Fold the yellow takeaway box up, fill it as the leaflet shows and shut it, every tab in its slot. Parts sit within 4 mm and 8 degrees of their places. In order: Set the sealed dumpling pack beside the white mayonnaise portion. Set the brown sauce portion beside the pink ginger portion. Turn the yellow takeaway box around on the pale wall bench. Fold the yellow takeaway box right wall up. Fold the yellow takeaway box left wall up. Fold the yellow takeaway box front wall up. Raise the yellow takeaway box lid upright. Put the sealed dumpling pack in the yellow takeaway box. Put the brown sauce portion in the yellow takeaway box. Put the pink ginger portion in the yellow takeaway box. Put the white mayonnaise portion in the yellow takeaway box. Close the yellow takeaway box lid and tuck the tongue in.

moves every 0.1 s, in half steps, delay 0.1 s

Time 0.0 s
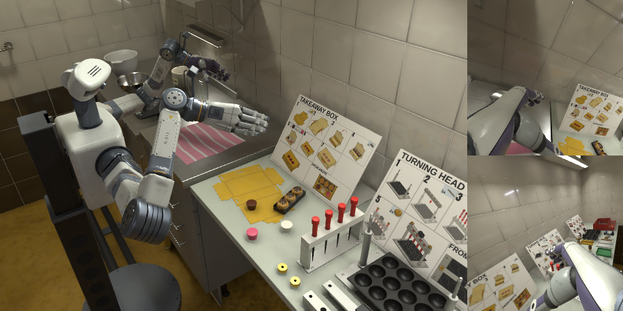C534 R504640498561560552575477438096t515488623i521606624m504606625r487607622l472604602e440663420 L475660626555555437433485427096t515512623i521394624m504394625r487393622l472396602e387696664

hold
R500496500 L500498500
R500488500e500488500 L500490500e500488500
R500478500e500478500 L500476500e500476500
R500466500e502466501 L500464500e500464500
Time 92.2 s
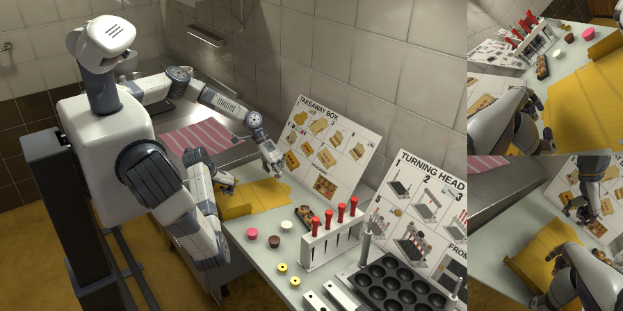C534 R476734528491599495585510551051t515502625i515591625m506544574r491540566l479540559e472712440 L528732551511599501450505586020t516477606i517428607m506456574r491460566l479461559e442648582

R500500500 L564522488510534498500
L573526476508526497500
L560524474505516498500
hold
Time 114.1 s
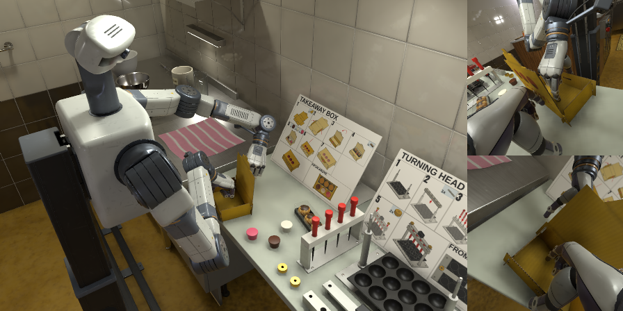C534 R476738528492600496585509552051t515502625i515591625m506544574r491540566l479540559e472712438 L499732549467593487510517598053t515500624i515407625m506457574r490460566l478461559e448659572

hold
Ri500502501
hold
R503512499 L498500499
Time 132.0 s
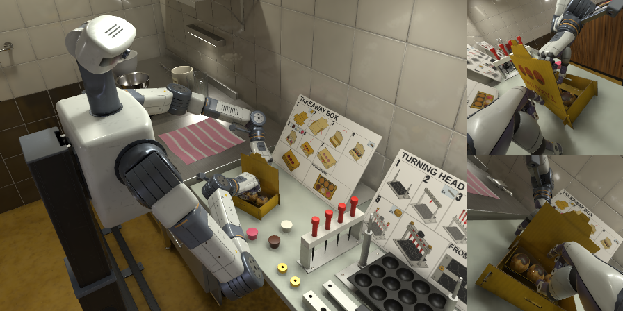C534 R502731525527591530561459568024t515533624i515601624m506544574r490540566l479539559e493706413 L507733552477594474462516591054t515500624i515405626m506457574r490460566l478461559e439660580

R504500502530500472500
R503498504526500475500
R501496503522500480500
R498484499
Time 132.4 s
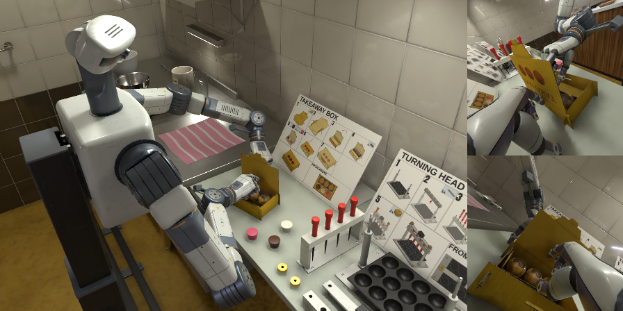C534 R503729526543577547552436557024t515533624i515601624m506544574r490540566l479539559e487708407 L507733552477594474462516591054t515500624i515405626m506457574r490460566l478461559e439660580

R496466494499500502500
R492442489487500512500e523490507
R490422488482500518500e534486522
R491430491483500516500
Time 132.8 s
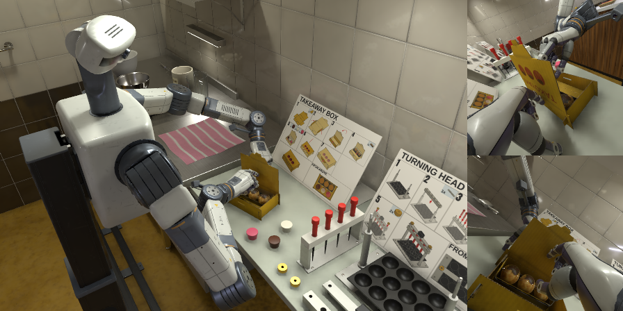C534 R501722525540580545554440559024t515533624i515601624m506544574r490540566l479539559e488708407 L507733552477594474462516591054t515500624i515405626m506457574r490460566l478461559e439660580

R493460496488498510500
hold
R500498500
hold
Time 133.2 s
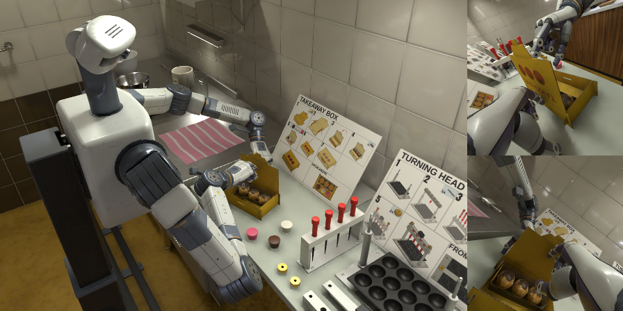C534 R500715524535585539557447563024t515533624i515601624m506544574r490540566l479539559e492706410 L507733552477594474462516591054t515500624i515405626m506457574r490460566l478461559e439660580

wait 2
R507504486496486503500t500480500i500481502
R514506473493472505500
R519506462490462506500t500483500
R520504461490460506500
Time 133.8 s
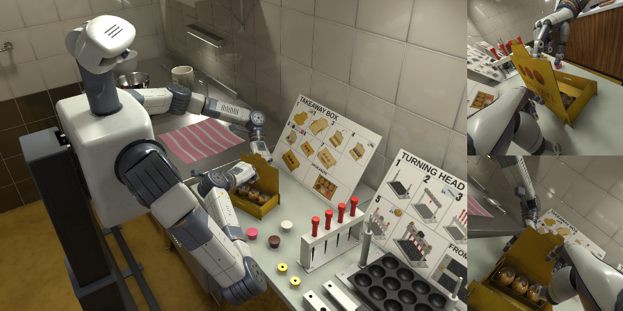C534 R501715521529587540550450571032t515516625i515584626m506544574r490540566l479539559e499700402 L507733553477594474462517591054t515500624i515405626m506457574r490460566l478461559e439660580

R518504460490460506500
R518506460490460506500
R518506460488460505500
R522504457488460505500e560400452
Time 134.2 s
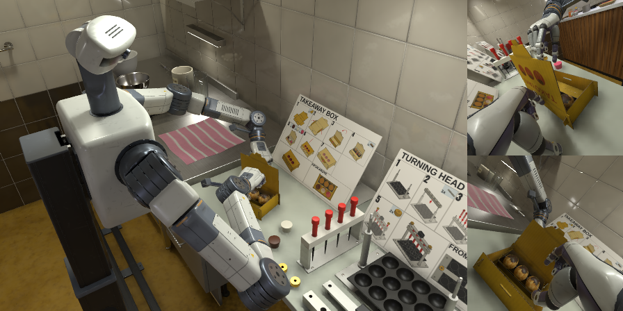C534 R504717513515590540530457585035t515513625i515582626m506544574r490540566l479539559e511685390 L507733552477594474462516591054t515500624i515405626m506457574r490460566l478461559e439660580

R520504456488460505500
R522504457487460503500
R519504458487460503500
R519504458487462503500
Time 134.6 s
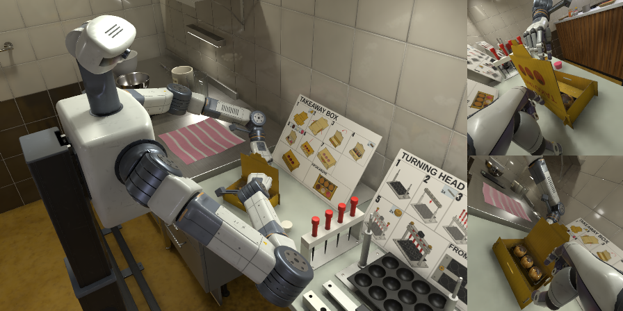C534 R507718505505593536510464593035t515513625i515582626m506544574r490540566l479539559e519671385 L507733552477594474462516591054t515500624i515405626m506457574r490460566l478461559e439660580

R517504462488466501500
R517504466489468499500e536402514
R516506468491470500500e529414519
R516504472491474500500
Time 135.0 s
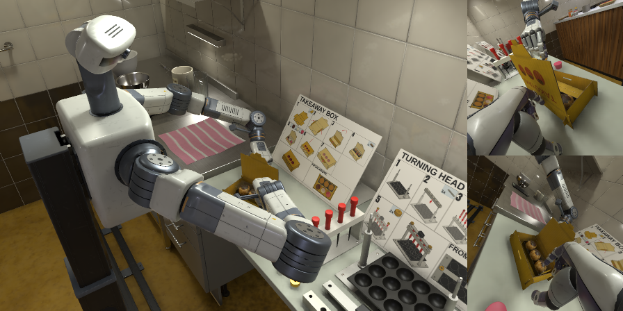C534 R511719497496596528485472595035t515513625i515582626m506544574r490540566l479539559e528647385 L507733552477594474462516591054t515500624i515405626m506457574r490460566l478461559e439660580

R515504474492476498500
R511504474492474498500
R511504470490468497500
R513504466490464497500
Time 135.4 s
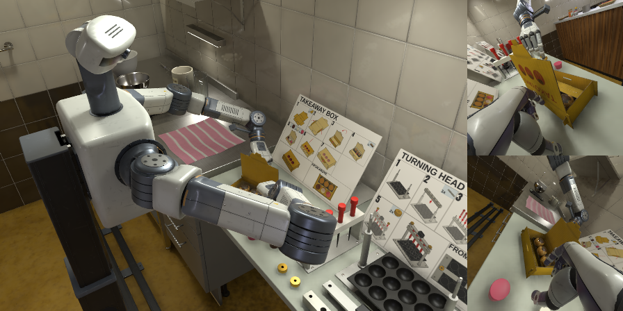C534 R514719491493597522469477592035t515513625i515582626m506544574r490540566l479539559e528644385 L507733552477594474462516591054t515500624i515405626m506457574r490460566l478461559e439660580

R513504466488462496500
R513506466489460495500
R514506469489460495500e506500514
R514508469490460493500e508494515
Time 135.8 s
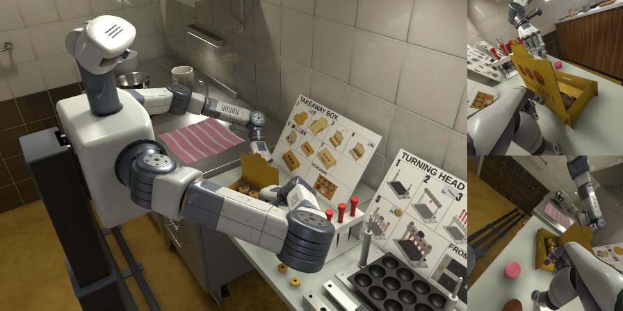C534 R516720484492599513446485582035t515513625i515582626m506544574r490540566l479539559e528646385 L507733552477594474462516591054t515500624i515405626m506457574r490460566l478461559e439660580

R513508471490460493500
R509508473490462493500
R508510475491462491500
R509512478491462491500
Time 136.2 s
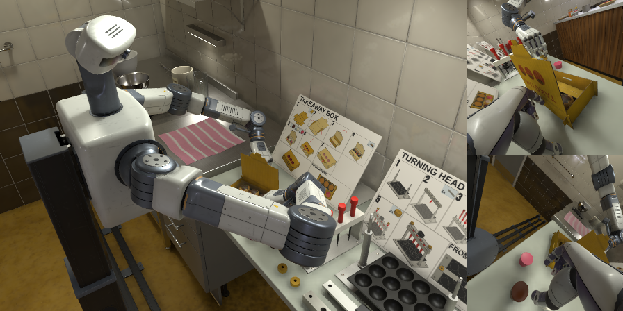C534 R518722479494600506428491568035t515513625i515582626m506544574r490540566l479539559e529646388 L507733552477594474462516591054t515500624i515405626m506457574r490460566l478461559e439660580

R510520476493464492500
R510524476495468493500
R505520485496480494500
hold
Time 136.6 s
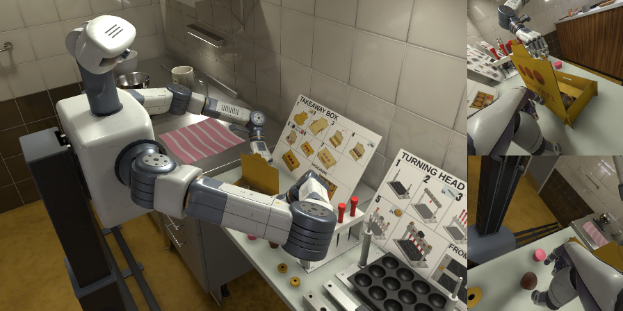C534 R520726474499600501412499547035t515513625i515582626m506544574r490540566l479539559e530647392 L507733552477594474462516591054t515500624i515405626m506457574r490460566l478461559e439660580

hold
hold
R496524498e501506507
R496548500e501516512
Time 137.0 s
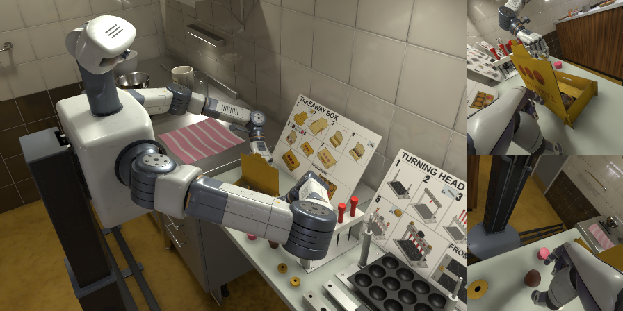C534 R521726473500600500411500546035t515513625i515582626m506544574r490540566l479539559e530647392 L507733552477594474462516591054t515500624i515405626m506457574r490460566l478461559e439660580

R496556500e500522513
R500542500e499520511
R500524500
hold
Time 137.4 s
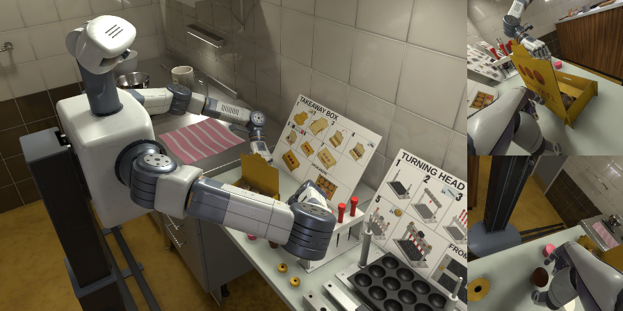C534 R520735473500600500411500546035t515513625i515582626m506544574r490540566l479539559e530650395 L507733552477594474462516591054t515500624i515405626m506457574r490460566l478461559e439660580

hold
hold
Rt500506500i500495500
Rt500512500i500489500
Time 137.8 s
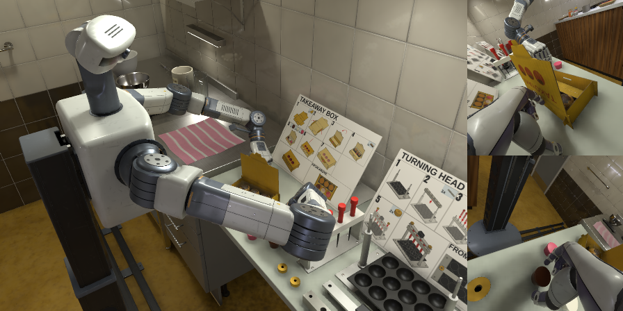C534 R520736473500600500411500546035t515513625i515582626m506544574r490540566l479539559e530651395 L507733552477594474462516591054t515500624i515405626m506457574r490460566l478461559e439660580

Ri500488500
Rt500501500i500497500
Rt500504499i501493499m500500499r500500499l500500499
Rt500507498i501492498m500500497r500500497l501500497
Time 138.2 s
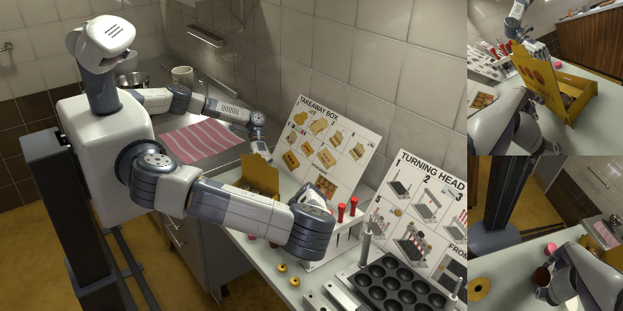C534 R520736473500600500411500546022t515521625i515572626m506544574r490540566l478539559e530651395 L507733552477594474462516591054t515500624i515405626m506457574r490460566l478461559e439660580

R500498500i501491498
R500488500t501508499m500500497r500500497
R500478500m500500497r500500497l500500498
R500482500m500500497l500500498
